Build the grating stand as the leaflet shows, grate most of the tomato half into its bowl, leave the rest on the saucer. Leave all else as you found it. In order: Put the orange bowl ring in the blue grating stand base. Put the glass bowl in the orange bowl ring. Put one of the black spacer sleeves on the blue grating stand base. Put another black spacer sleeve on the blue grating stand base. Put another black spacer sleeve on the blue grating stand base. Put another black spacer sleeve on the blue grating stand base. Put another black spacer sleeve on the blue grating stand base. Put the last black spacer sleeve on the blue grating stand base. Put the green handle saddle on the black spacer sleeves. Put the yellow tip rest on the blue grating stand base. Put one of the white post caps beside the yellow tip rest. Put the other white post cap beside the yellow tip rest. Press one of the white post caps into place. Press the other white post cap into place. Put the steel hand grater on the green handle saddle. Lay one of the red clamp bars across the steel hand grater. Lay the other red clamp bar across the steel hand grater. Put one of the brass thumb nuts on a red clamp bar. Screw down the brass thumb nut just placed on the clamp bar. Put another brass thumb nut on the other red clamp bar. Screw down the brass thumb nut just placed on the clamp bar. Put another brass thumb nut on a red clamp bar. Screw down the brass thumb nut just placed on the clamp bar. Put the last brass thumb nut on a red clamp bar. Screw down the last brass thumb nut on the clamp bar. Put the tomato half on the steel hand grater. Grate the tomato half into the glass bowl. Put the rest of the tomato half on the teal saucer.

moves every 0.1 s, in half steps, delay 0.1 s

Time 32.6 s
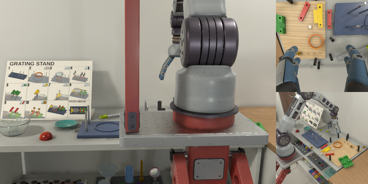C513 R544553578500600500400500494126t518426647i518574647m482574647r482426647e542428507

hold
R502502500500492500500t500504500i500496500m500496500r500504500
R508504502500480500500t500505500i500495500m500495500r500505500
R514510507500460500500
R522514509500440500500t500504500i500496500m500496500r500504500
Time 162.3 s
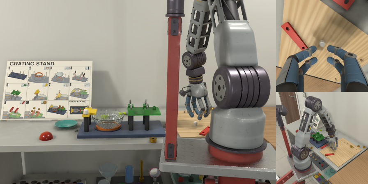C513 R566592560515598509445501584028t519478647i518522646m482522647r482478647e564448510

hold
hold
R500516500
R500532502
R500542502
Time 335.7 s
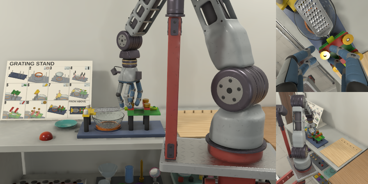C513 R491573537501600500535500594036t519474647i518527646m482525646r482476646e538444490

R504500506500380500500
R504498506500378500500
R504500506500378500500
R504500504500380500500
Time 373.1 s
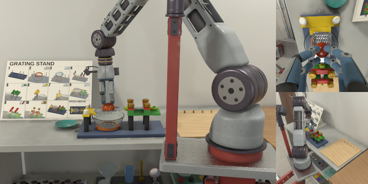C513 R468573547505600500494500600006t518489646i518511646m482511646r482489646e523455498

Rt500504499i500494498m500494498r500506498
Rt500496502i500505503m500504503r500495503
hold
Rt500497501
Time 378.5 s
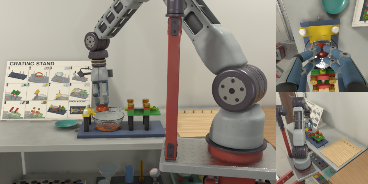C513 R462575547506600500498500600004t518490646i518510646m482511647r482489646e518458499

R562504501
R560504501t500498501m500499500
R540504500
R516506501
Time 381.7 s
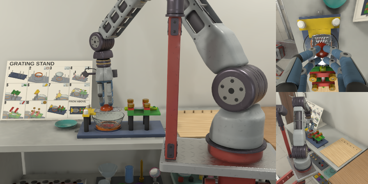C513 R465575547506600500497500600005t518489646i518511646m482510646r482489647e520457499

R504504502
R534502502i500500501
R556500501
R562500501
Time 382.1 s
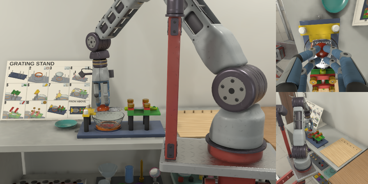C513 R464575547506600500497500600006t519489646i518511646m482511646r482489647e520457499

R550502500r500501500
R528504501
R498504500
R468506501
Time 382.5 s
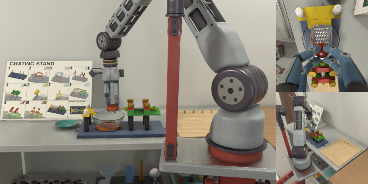C513 R473574547505600500497500600005t519489646i518510647m482511646r482489647e525454498

R446508499
R438508499
R450508498m500499500
R474508499
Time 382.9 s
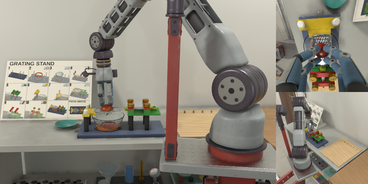C513 R465575547506600500497500600006t519489646i518511647m482511646r482489647e520457499

R506504500
R534502502
R554502501
R562500501
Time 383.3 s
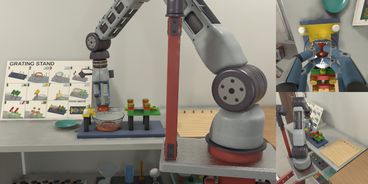C513 R465575547506600500497500600005t519489646i518511647m482510646r482490647e521456499

R550502500i500500499
R528502501
R496504502
R468506501t500501500
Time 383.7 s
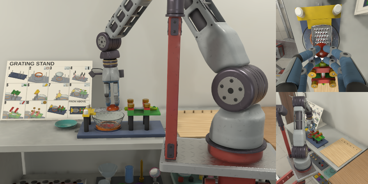C513 R473575547505600500497500600005t519489646i518510646m482510646r482490647e525454498

R446506499
R440508497i500500501
R450508498r500499500
R474506499m500501500
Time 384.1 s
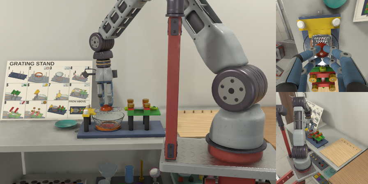C513 R465575547506600500497500600005t519490646i518511646m482510646r482490646e520457499

R504504502
R534504502m500501501
R556502501
R564502501t499499501
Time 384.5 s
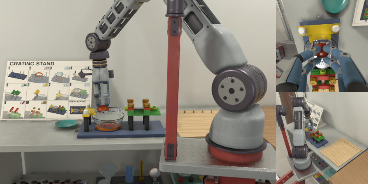C513 R465575547505600500497500600004t519490646i518510646m482511646r482489646e521456499

R552504500
Ri500501501
R498506500
R468508499
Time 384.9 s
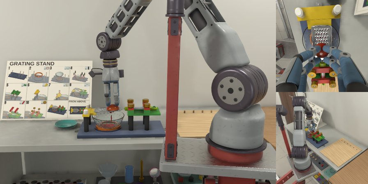C513 R473575547505600500497500600004t518490647i518510647m482511647r482489646e525454498

R460510498
R474508499
hold
Rt501501499i500500499
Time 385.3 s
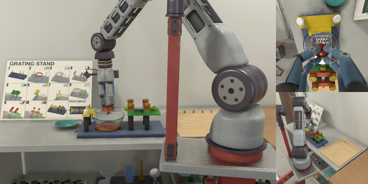C513 R468575547506600500497500600006t518489647i518511647m482511647r482489646e521456499

hold
hold
R476506501m500499500
R456506500
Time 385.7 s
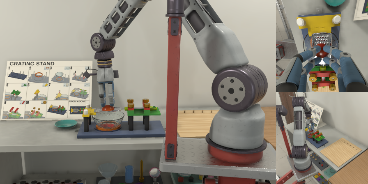C513 R468575547506600500497500600005t519490646i518511646m482511647r482489646e521456499

R460506498r500501501
R488504499
R520504501
R546502502
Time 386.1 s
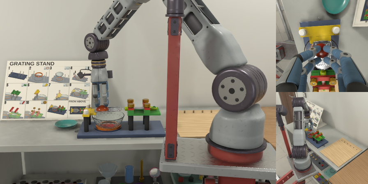C513 R462576547506600500497500600005t519490646i518511646m482511647r482490647e518458499

R562502501
R560502501t499499501
R540502500i500499501
R514504501
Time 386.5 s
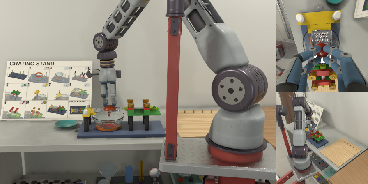C513 R471575547505600500497500600005t519490646i518511646m482510647r482490647e524454498

R480506499
R456508500
R440510499r500500499
R444510499
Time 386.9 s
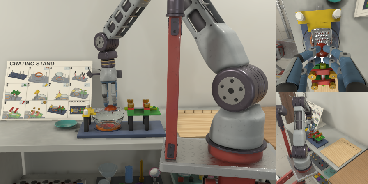C513 R469575547505600500497500600005t518490647i518510647m482510647r482489647e523455499

R462508498
R488508499m500501500
R520502501
R544502500
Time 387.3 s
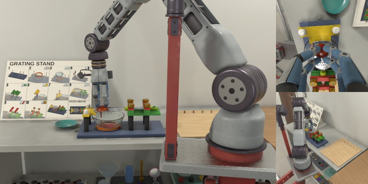C513 R462576547506600500497500600005t518489647i518510647m482510646r482490646e518458499

R560500501t500501499
R560500501i500500499
R540502502
R514504501r500500501
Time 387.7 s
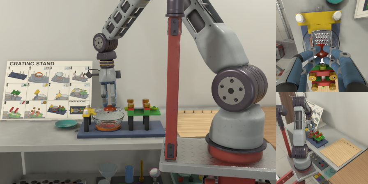C513 R471576547505600500497500600005t518489647i518510647m482510646r482490646e523455499

R480504499
R456506498
R440508499r500499501
R444508499
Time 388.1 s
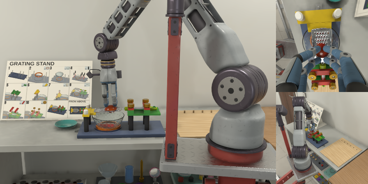C513 R469576547506600500497500600005t518490646i518511646m482511647r482490646e522455499

R462506500
R488506499r500498501
R520504501
R544504500t500500501i500500501
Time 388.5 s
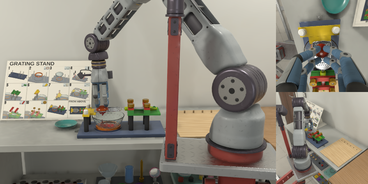C513 R462576547506600500497500600005t518490646i518511646m482511647r482490646e518458499

R560502501
R560502501
R542504502m500499500r500499501
R516506501
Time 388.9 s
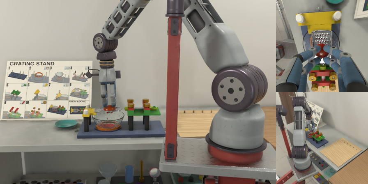C513 R471576547505600500497500600006t519489647i518512647m482511647r482489647e523455499

R480508499
R456508498i500498499
R440510499t500500499r500501500
R444508499
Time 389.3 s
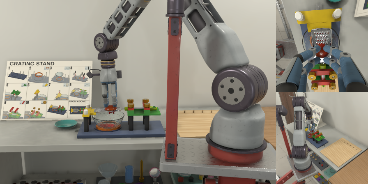C513 R468576547506600500497500600005t519489647i518511647m482511647r482488648e520457499

R462506498r500502499
R488506499
R520504501
R544502500r500503499
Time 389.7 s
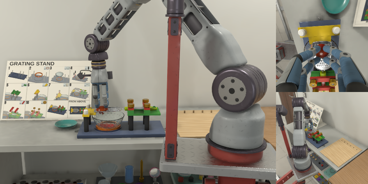C513 R462577547506600500497500600005t519489646i518510646m482511647r482488647e518459500

R562502501
R560502503r500504498
R542502502
R516504501r500504499
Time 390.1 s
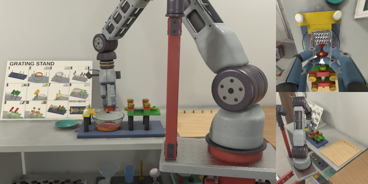C513 R471576547505600500497500600005t519489646i518510646m482510647r482488647e523455499

R482506499t499501501i500500501
R460508498
R464508498
hold
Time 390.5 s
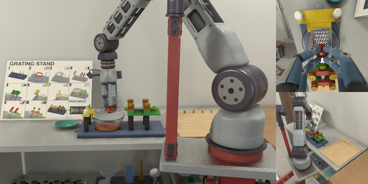C513 R468576547506600500497500600005t518490647i518511647m482511647r482490646e521456499

R498506500i500499500
Rr500501500
Rt500500499
hold
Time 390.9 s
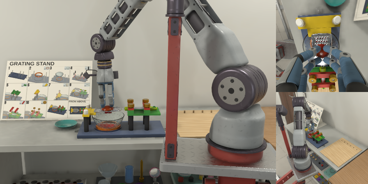C513 R467576547506600500497500600005t518490647i518511647m482511647r482491646e521456499

Ri500499499m500499500r500500501
hold
hold
R484506499r500499500
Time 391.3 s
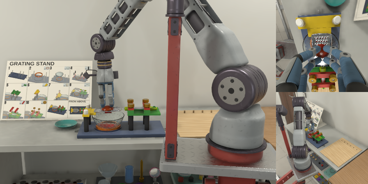C513 R467576547506600500497500600005t518490646i518511647m482511647r482491646e521456499

R460506498i500498500
R458504498
Ri500499500
R514500501i500501500
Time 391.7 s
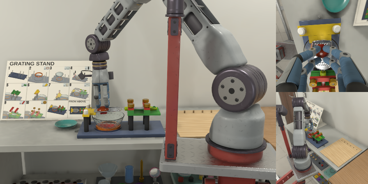C513 R462577547506600500497500600004t518490646i518510646m482510647r482490646e518459500

R540498502
R558498503
R560498503
R544498500
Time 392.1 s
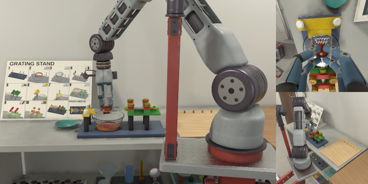C513 R468577547506600500497500600005t518490646i518510646m482510647r482490646e521456499

Rm500501500
R486502499
R460504498
R442504499
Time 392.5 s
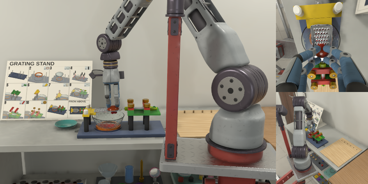C513 R472576547505600500497500600005t518490646i518511646m482510647r482490646e524454499

R440504499
R456504500
hold
R512502501
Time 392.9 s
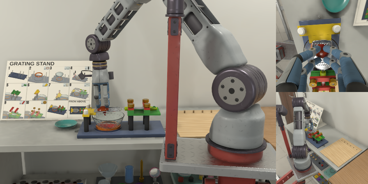C513 R461577547506600500497500600005t518490646i518511646m482511647r482490646e517459500

R540500500
R558500501m500499500r500499501
R562500503
R544500500
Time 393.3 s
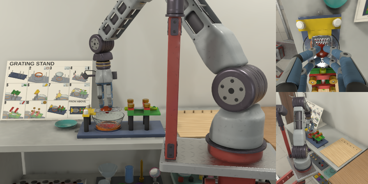C513 R468577547505600500497500600005t518490646i518511646m482511647r482490646e521456499

R522502501
R490504500t500500501
R462506498i500499501
R444506497r500501500
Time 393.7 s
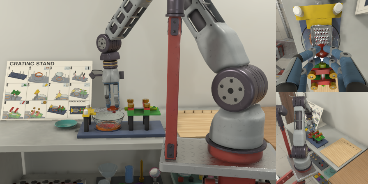C513 R472576547505600500497500600005t518489646i518511646m482510647r482489647e524454499

R438508499
R454506500
Rt500500499
R512504501r500502499
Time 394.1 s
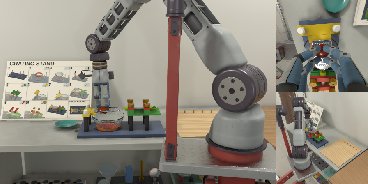C513 R461577547506600500497500600005t518489647i518510647m482510647r482488647e517459500

R538504500i500500499
R542504500m500501500
hold
R506504500r500502499
